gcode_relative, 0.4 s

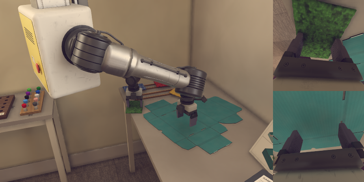R 555 -86 856, 0 0 -100, -3 -100 0, 91. L 449 268 821, 0 0 -100, 81 -59 0, 71. Base. Camera -200 -902 1565, 44 78 -44, 85 -52 -6

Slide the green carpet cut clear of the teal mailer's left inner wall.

T2 G91 G1 X-16.5 Y3.9 Z-2.9 A0.0 B-0.2 C6.2 S71.0
